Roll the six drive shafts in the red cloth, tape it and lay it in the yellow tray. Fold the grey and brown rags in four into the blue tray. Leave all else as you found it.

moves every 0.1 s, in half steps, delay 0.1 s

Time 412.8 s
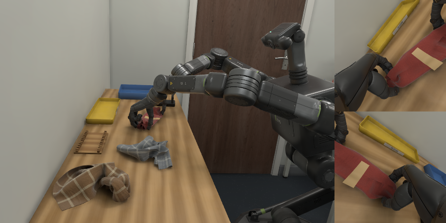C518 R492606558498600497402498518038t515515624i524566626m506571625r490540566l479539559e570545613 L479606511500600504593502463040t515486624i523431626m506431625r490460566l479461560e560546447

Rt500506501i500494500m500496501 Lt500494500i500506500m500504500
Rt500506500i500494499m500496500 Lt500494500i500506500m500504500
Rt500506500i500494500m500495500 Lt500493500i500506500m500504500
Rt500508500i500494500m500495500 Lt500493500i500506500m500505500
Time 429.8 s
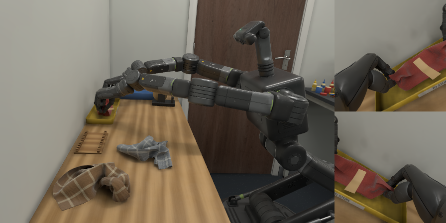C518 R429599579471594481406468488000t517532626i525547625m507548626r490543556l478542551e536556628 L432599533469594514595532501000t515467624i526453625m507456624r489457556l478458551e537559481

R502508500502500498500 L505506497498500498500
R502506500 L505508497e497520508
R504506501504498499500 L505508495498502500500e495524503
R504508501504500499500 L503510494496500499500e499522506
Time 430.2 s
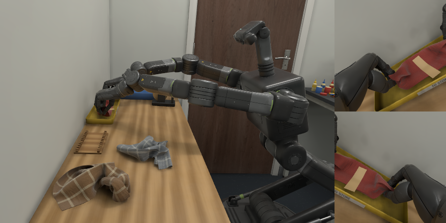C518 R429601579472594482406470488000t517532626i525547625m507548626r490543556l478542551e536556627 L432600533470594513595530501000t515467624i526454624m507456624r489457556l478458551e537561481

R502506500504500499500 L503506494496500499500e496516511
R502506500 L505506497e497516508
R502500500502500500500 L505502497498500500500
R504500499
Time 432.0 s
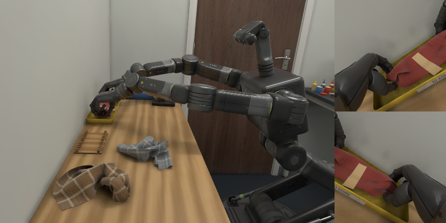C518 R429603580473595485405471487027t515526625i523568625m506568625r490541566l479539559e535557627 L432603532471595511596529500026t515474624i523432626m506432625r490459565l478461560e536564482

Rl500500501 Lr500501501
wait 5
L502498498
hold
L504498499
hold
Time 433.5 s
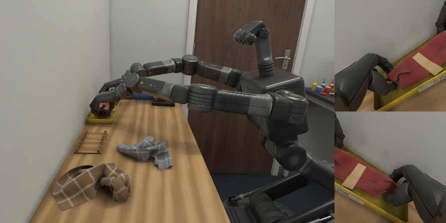C518 R429603580473595485405471487026t515526625i523567625m506568625r490540566l478539560e535557627 L432603531471595511596529500026t515474624i523433625m506432625r490460566l479461560e536564481

R503492517 L506492479
R503492517 L506492479
R503488515 L505488483
R504482513 L505482483
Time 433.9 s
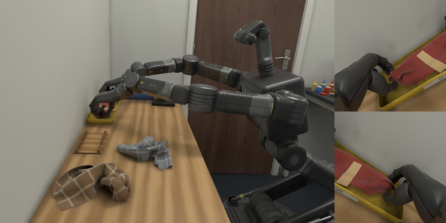C518 R429602584473595485405471487026t515526625i523567625m506568625r490540566l478539560e536557629 L433602528471595511596529500026t515474624i523433625m506432625r490460566l479461560e536564477

R504474509 L508476487
R507468507 L508470487
R509466508 L510468490
R511466508 L512466492
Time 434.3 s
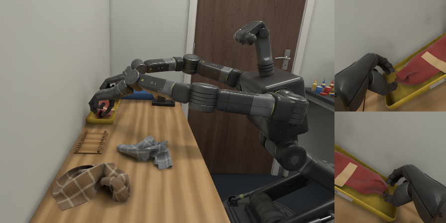C518 R429598586473595485405471487026t515526625i523567625m506568625r490540566l478539560e537556630 L433598525471595511596529500026t515474624i523433625m506432625r490460566l479461560e537562474

R519462508500500498500 L520464491500500498500
R531460508503500496500 L532460492499500496500
R549454511503502496500 L548456491499498496500
R561454513503502494500 L562452493497498495500
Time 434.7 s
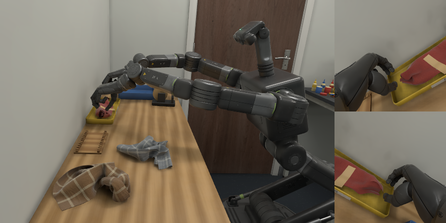C518 R432591589474595486405472487026t515526625i523567625m506568625r490540566l478539560e540552633 L437591524472595510596528500026t515474624i523433625m506432625r490460566l479461560e538558470

R568452515503502492500 L570452493497498493500e515462462
R567452512505502493500 L570452495498498491500e518458469
R567452512505502493500e536470527 L569452492498498491500
R567452514503502492500e536474527 L569454492498498491500
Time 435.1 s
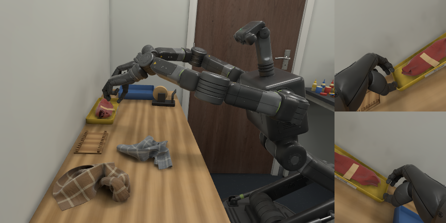C518 R445581592477597489404476488026t515526625i523567625m506568625r490540566l478539560e548546642 L450581523476597508597524501026t515474624i523433625m506433625r490460566l479461560e541549461

R567452514503502492500e534476525 L567454492498498491500
R563454512503502492500 L564452495497498493500
R551464509503502494500 L552462495497498495500
R535476506503502496500 L535478496497498495500
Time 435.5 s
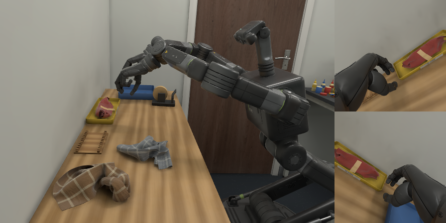C518 R459572595482598491403481489026t515526625i523567625m506568625r490540566l478539560e556541648 L464572522480598506598520502026t515474624i523433625m506433625r490460566l479461560e546542456

R518486501 L517488497
hold
hold
hold
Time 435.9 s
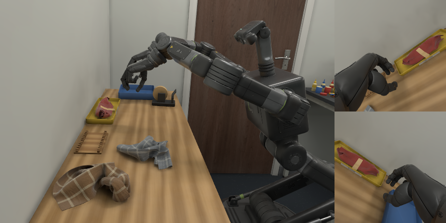C518 R463569596483598493402482489026t515526625i523567625m506568625r490540566l478539560e558540650 L469569521482598504598518503026t515474624i523433625m506433625r490460566l479461560e547540455

hold
B500503500
B501512500
B502526500
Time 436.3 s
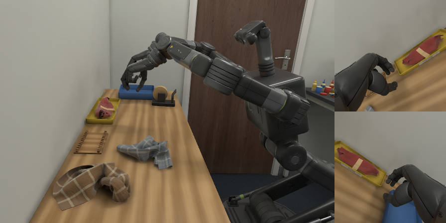C518 R464569596483598492402482489026t515526625i523567625m506568625r490540566l478539560e558540649 L469569521482598504598518502026t515474624i523433625m506433625r490460566l479461560e547540455

B503539500
B504550501
B504557501
B505562501
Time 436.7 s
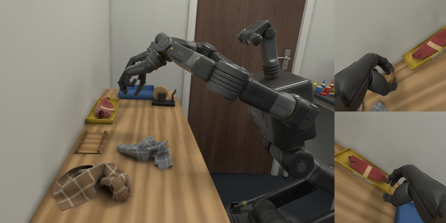C518 R464569577483598493402482489026t515526625i523567625m506568625r490540566l478539560e558540634 L469569502482598505598518503026t515474624i523433625m506433625r490460566l479461560e547540439

B505563500
B505560500
B504555500
B504548501
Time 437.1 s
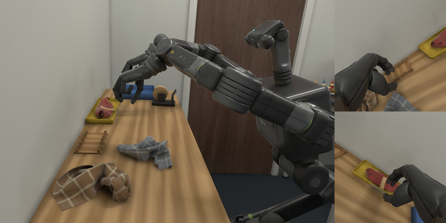C518 R464569550483598493402482489026t515526625i523567625m506568625r490540566l478539560e558540607 L469569476482598505598518503026t515474624i523433625m506433625r490460566l479461560e547540413

B503537501
B502523501
B500510500
hold
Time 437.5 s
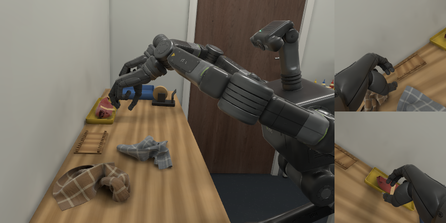C518 R464569535483598493402482489026t515526625i523567625m506568625r490540566l478539560e558540590 L469569460482598505598518503026t515474624i523433625m506433625r490460566l479461560e548540396

hold
hold
hold
hold
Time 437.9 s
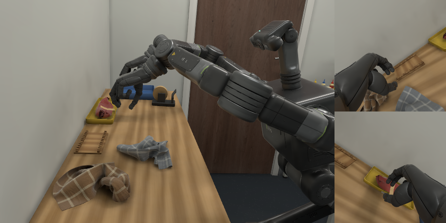C518 R464569537483598492402482489026t515526625i523567625m506568625r490540566l478539560e559540590 L469569462482598504598518503026t515474624i523433625m506433625r490460566l479461560e548540396

hold
hold
hold
R502498488 L508498491500502500500
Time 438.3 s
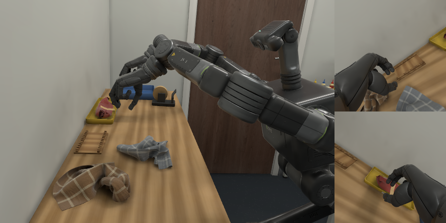C518 R464569537483598493402482489026t515526625i523567625m506568625r490540566l478539560e558540590 L469569462482598504598518503026t515474624i523433625m506433625r490460566l479461560e548540396

R503500474500498500500 L513500482500506500500
R504502454500496498500 L524500470502510500500
R505504438500496498500 L534500461502514498500
R506506422500494498500 L541502453500520498500
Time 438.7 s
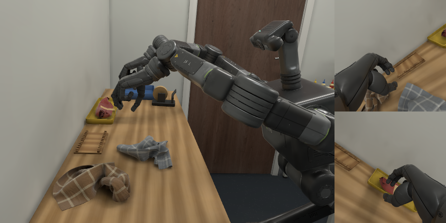C518 R464570530484598492402483487026t515526625i523567625m506568625r490540566l478539560e557539588 L473569458483598506598518498026t515474624i523433625m506433625r490460566l479461560e549541391

R508508412502494498500 L547504446500524498500
R507508408502494498500e467482449 L551504444502524498500
R507508408500494498500e469482448 L551502444502524498500
R507510408500492498500 L551504446500524498500
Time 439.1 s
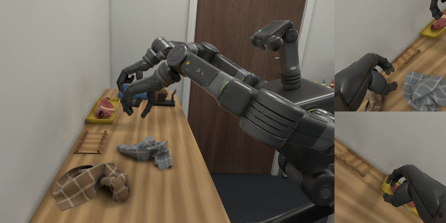C518 R465572512486599493403485483026t515526625i523567625m506568625r490540566l478539560e551536580 L482571447485598509597517482026t515474624i523433625m506433625r490460566l479461560e556545376

R506512410500492498500 L548508448500524498500
R504514409498492498500 L545512455500524498500e544522447
R502518411498492498500 L544514461500524498500
R502522411500492498500 L543520467500526498500
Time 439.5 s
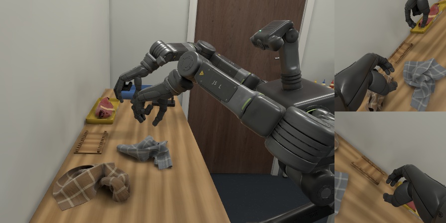C518 R466575493488599492403487478026t515526625i523567625m506568625r490540566l478539560e544534568 L492573437487598512592516465026t515474624i523433625m506433625r490460566l479461560e566550363

R502524411501492496500 L540524473500526498500
R502526411501490496500 L539526477498526498500
R501526415500490498500e475508428 L538526479498526498500
R502524425500492498500 L534524480498524498500
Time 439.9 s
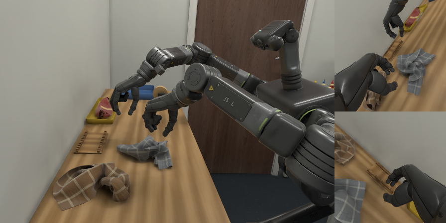C518 R467581474492599492405490471026t515526625i523567625m506568625r490540566l478539560e538536555 L500578431491599513584515448026t515474624i523433625m506433625r490460566l479461560e574555356

R503518440500494498500 L528518483500520500500
R502512456 L522512490500514500500
R501508472500496500500 L515508495500510498500
R502504488 L508502499
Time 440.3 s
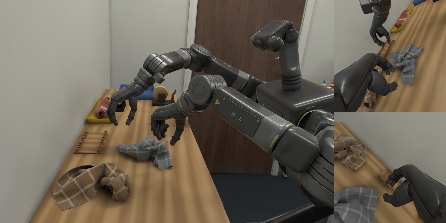C518 R467585462493599492406491467026t515526625i523567625m506568625r490540566l478539560e535537543 L506582428493599514577514438026t515474624i523433625m506433625r490460566l479461560e579560352

R502500498
L502498502
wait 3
R501498504 L499498504
L499498506
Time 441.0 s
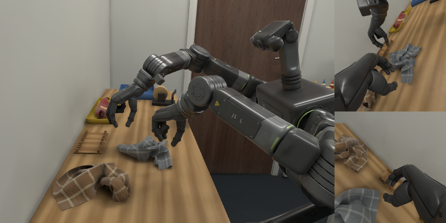C518 R467585461493599492406491466026t515526625i523567625m506568625r490540566l478539560e534538542 L506583428494599515576514437026t515474624i523433625m506433625r490460566l479461560e579560351

R501498504
hold
hold
hold
R502498502500502500500t500502499 L502498502504502503500t500499500i500502500m500502500
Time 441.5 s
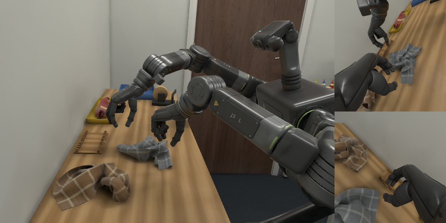C518 R467585461493599492406491467026t515526625i523567625m506568625r490540566l478539560e534538542 L506583428494599515576514437026t515474624i523433625m506433625r490460566l479461560e579560352

R502502500t501508498i500498499m500497499r500500499l501500499 L502500502507504505500t500493498i500504499m500503499r500500499
R500504500500504498500t500502500i500501500m500499500r500500501l501500500 L502506500512508510500t500498500i500502500m500502500r500499500
R498508498500506498500t501506499i500498500m500497499r500500499l500500499 L502508500518510513500t500497500i500502500m500501500
R498510498502508498500t501511497i499495499m500495498r500500497l500500497 L502510502524512515500t501490498i499505499m500505499r500500498l500500498
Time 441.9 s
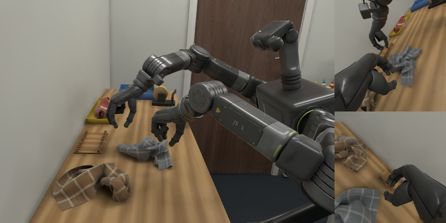C518 R466586461494600493405492469021t515531624i523567625m506566625r490540566l479539559e534538541 L505584428490597521573522435020t515470624i524435625m506435625r490460566l479461559e581562350

R498510498502508498500t501514496i499492499m500493498r500500497 L501510504526514515500t500501500i500501500m500501500r500501500l500501500
R498510498503508496500t499493502i501501501m500502502r500500501l500500501 L501510504526514515500t501492498i500505499m500504499r500500499l500500499
R498510500503510496500t499488503m500504502r500500502l500500502 L502510502525514517500t499505502i501498501m500499501r500500501l500500501e522528490
R498512498502508498500r500500502 L502510502525514517500
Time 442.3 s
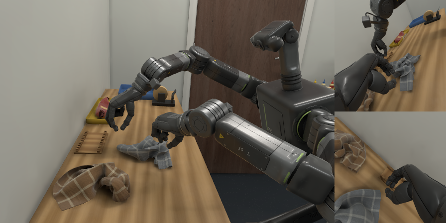C518 R466589460496600495404495474012t516536623i523563625m506563624r490540564l479539558e534539538 L505586430483590540563541434011t516465623i523439625m506438624r490460565l479461559e586569347

R498510498502508498500r500500501l500500501 L500512502526514515500r500500501
R498510498502508498500 L499512504524514515500t500502500i500499500
R498512498500508498500 L499512504523512516500
R500512498500508498500 L499512504523512516500
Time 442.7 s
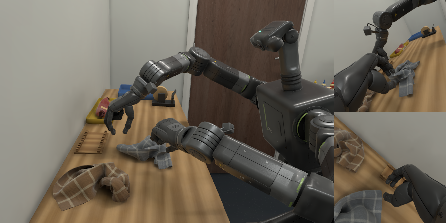C518 R465592459497600497402496480023t515528624i524566626m506566625r490540566l478539559e533539534 L505588430478579557551559438018t515469624i524437625m506437625r490460566l478461559e590576346

R500512500502508498500 L501514506522512514500
R500512500502506498500 L499514508517508509500
R500516500 L498514512511506506500
R502516500 L497514514
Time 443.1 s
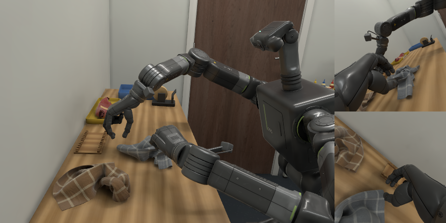C518 R465595459498600498401498485023t515528624i524566626m506566625r490540566l478539559e533541532 L504591432475568569542571444018t515469624i524437625m506437625r490460566l478461559e591585347

R502518500 L499514516e490524510
R502518502 L497514516
R502516502 L497514516
R502512502 L497512514
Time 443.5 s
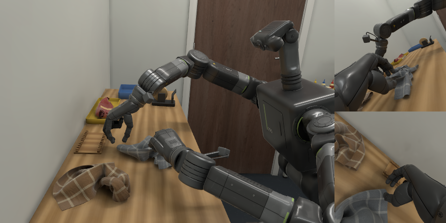C518 R465599459498600498401498485023t515528624i524566626m506566625r490540566l478539559e532542531 L503595434476567570540573444018t515469624i524437625m506437625r490460566l478461559e589590348

R502506500 L498510512
R502504500 L498508512
L500506512
R502502502 L500506512
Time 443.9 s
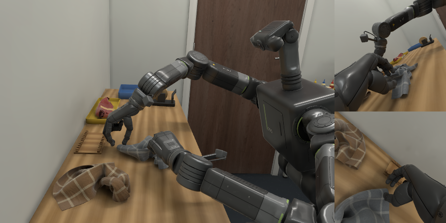C518 R465601458498600498401498485023t515528624i524566626m506566625r490540566l478539559e532543531 L502597437476567570540573444018t515469624i524437625m506437625r490460566l478461559e588592349

R504502503 L500508512
R504504503 L498508512
R502502502 L498506510
L499504508
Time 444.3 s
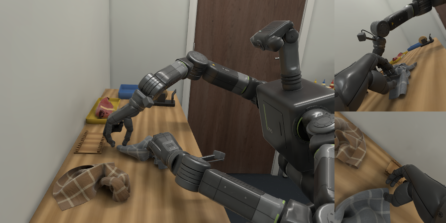C518 R465602459498600498401498485023t515528624i524566626m506566625r490540566l478539559e532544531 L502599439476567570540573444018t515469624i524437625m506437625r490460566l478461559e586593350

R502500502
hold
L502498502
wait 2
R502500502 Lt500495500i500505500m500505500
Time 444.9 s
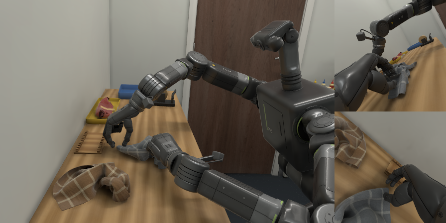C518 R465603459498600498401498485023t515528624i524566626m506566625r490540566l478539559e532544531 L501600439476567570540573444018t515469624i524437625m506437625r490460566l478461559e586593351

R502504502
R502508502 Li500505500m500505500
R504508503 Lt500496500i500505500m500505500
R504510503 Lt500496500i500505500m500505500
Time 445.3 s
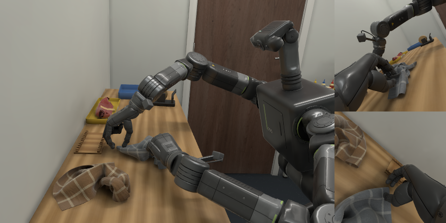C518 R464604459498600498401498485023t515528624i524566626m506566625r490540566l478539559e531544531 L501600439476567570540572444008t515465624i524442625m506442625r490460566l478461559e586593351

R502510502 Lt500496500i500505500m500505500
R502508502 Lt500496500i500506500m500505500
R502506500 Lt500496500i500506500m500505500
Lt500494500i500507499m500506500
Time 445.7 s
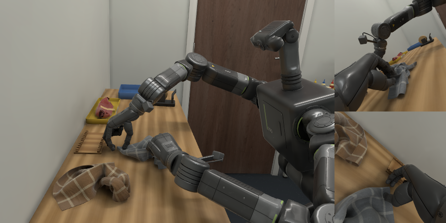C518 R465606459498600498401498485023t515528624i524566626m506566625r490540566l478539559e531545531 L501600439476567570540573444001t515463625i524447626m506447626r490460566l478461559e586593351

Lm500505499
Lt500488497i498506498m499506497
L502498502t501481493i496509497m499510494r500500497l501500497
Lt502477491i496511496m498513493
Lt502477491r500500497
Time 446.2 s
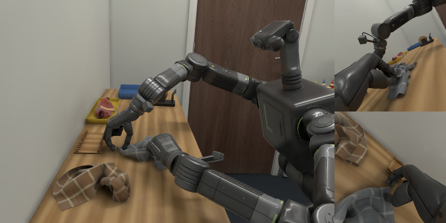C518 R465606459498600498401498485023t515528624i524566626m506566625r490540566l478539559e531546531 L501600439476567570540573444000t515462626i525450626m507447627r490460565l479461559e586594351

Rt500503500i500496499m500498500 Lr500500497l501500498
R504506503t500505500i500494500m500495500 Li496509496r500500497l501500498
R506506503 Ll500500498
R506506503t501504500i500496500m500495500 Lr500500497l500500498
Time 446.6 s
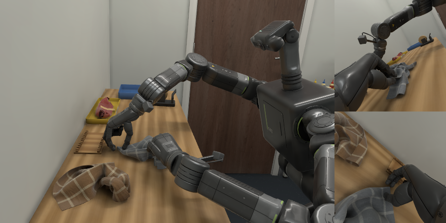C518 R465606459498600498401498485019t514529624i524563625m506564625r490540566l478539559e531545531 L501600439476567570540573444000t514463626i525452625m505448627r490460561l479461555e586594351

R506506503t500504500i500494500m500495500 Ll500500498
R506506503m500495500 Lr500499497l500499498
R508504503t500503500i499495500m500495500 Ll500499498
R508504503t501504500i499494500m500495500
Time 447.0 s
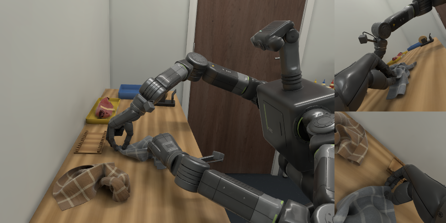C518 R466606459498600498401498485008t514534624i524557626m506557625r490540566l478539559e531545532 L501600439476567570540573444000t514463626i524453625m505448627r491460558l479460553e586594351

Ri500494499m500495500 Lr499499499l500499499
Rt500503501i500493499m500495500
Rt500504500i500493498m500495500 Lr499498499l500499499
R504506503t500505500m500494499
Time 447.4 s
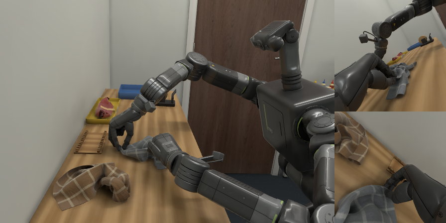C518 R466606459498600498401498485001t515536624i525552626m506552626r490540566l478539559e531545532 L501600439476567570540573444000t514463626i524453625m505448627r490459557l478459551e586594351

Rt501505498i498496498m500496498
Rt501513496i497494498m499492496r500500498l501500499
Rt502520493i496491496m498489494r500500497l501500497
Rt503522493i497490496m498489494
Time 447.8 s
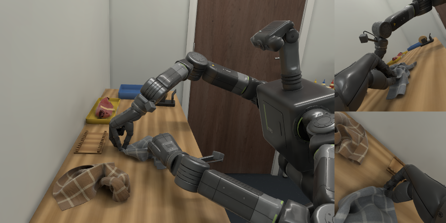C518 R466606459498600498401498485000t514536625i524549625m507551626r490540565l479539559e531545532 L501600439476567570540573444000t514463626i524453625m505448627r490458556l478458551e586594351

Rm499489494r500500497l501500497
R502506502r500500497l501500498
Rl501501498
Rr500500497l500500498
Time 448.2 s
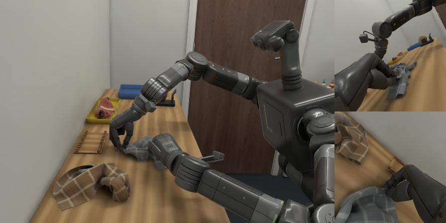C518 R467606459498600498401498485000t514538625i526550626m506551627r490540561l479539555e531545532 L501600439476567570540573444000t514463626i524453625m505448627r490458556l478458551e586594351

Rl500500498
R502504502r500501497l500500498
R502500502l500501498
R504494503
R504488501r499501498l500501499
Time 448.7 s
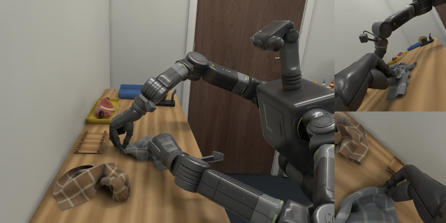C518 R467605459498600498401498485000t514538625i526550626m506552627r490541558l479540552e531545532 L501600439476567570540573444000t514463626i524453625m505448627r490458556l478458551e586594351

R506484501l500501499
R506482501r500501499
R506484503r500502499l500501499
R504488503
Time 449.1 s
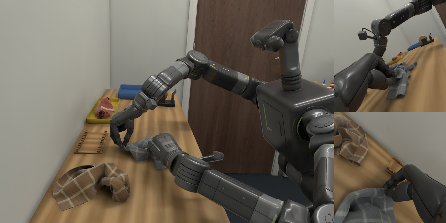C518 R467603459498600498401498485000t514538625i526550626m506552627r490542556l478541551e532543533 L501600439476567570540573444000t514463626i524453625m505448627r490458556l478458551e586593351

hold
hold
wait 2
R502494502 L502492500498498500500
R503488505 L500486500494494499500
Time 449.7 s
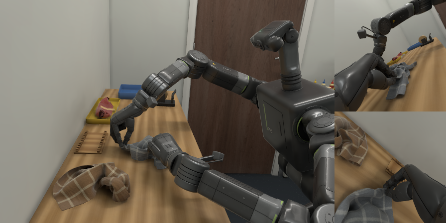C518 R467602459498600498401498485000t514538625i526550626m506552627r490543556l478542551e532543533 L501600439476567570540573444000t514463626i524453625m505448627r490458556l478458551e586593351

R505478507498500502500 L500478498490490498500
R506474509 L498470498488488498500
R506470511497500504500 L499466496487486496500
R508468514497500504500 L499464496485486495500
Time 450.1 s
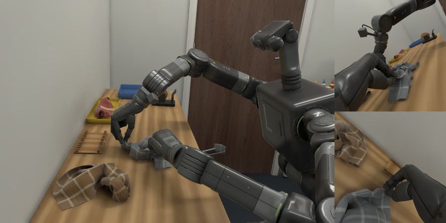C518 R468599460497600497401497485000t514538625i526550626m506552627r490543556l478542551e533541534 L501597439473571564545569443000t514463626i524453625m505448627r490458556l478458551e586587349

R509464516497500504500e510478514 L496464497485484493500e499468494
R509462520497500504500 L496462499487482494500e494436497
R509462526497500504500 L494462499489480492500
R513460531497500506500 L492458497489478492500
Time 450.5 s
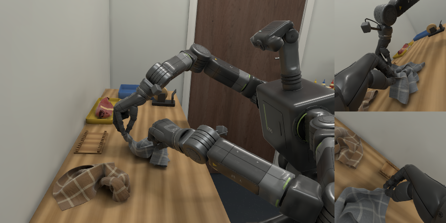C518 R469592463495600496401494485000t514538625i526550626m506552627r490543556l478542551e535536538 L500590437470579554554561442000t514463626i524453625m505448627r490458556l478458551e586576348

R514458533497498506500 L494462501490478490500
R514458535497498506500 L492460499490478490500
R514460535497498506500 L492462499490478490500
R514460533 L492460501490478490500
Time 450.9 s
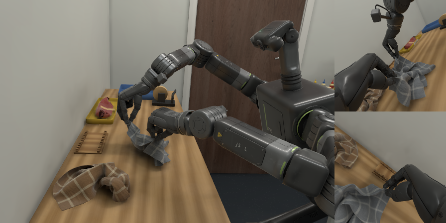C518 R471583469491599493402490484000t514538625i526549625m506552627r490543556l478542551e538532547 L498582436467584542566552447000t514463626i524453625m505448627r490458556l478458551e585565348

R514458533499498504500 L492460501490476490500
R512458535499498506500 L492460499489476492500e481462517
R514458535497498506500 L492460501491478492500e480460519
R514458535497500506500 L491460502491478492500
